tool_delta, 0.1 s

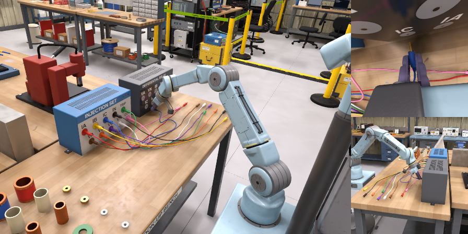R -76 663 1241, -43 86 26, 51 0 86, 11. Camera 1596, 3 50 87, 100 -6 0

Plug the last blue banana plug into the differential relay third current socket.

R502501500500500500489
